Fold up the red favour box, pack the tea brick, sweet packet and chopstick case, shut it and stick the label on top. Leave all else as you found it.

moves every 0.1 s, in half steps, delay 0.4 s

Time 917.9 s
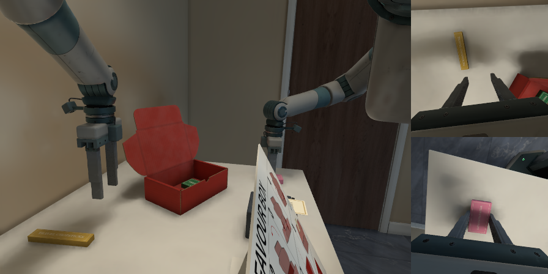C513 R564597484500600500486500401054e643508510 L439572399500600500511500599067e447461325

R501498499
R501494499
R501480499
R501462499
R501446499
R501444499
R501456499
hold
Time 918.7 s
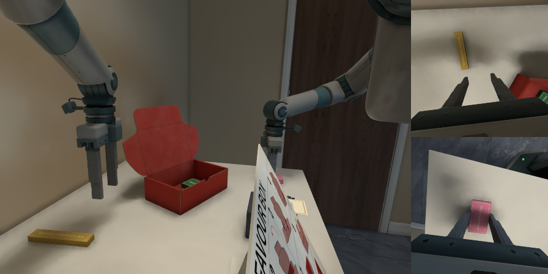C513 R564597484500600500486500401054e643508510 L439572399500600500511500599067e447461325

hold
hold
hold
R466474483500506500500
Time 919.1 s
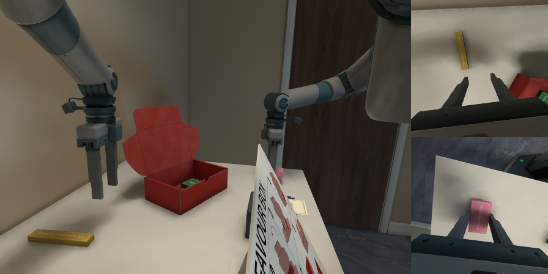C513 R564589484499600500486500401054e643504511 L439572399500600500511500599067e447461326

R431452467500512500500
R400432453500516500500
R386430447501520499500
R382434442500522500500e361506493
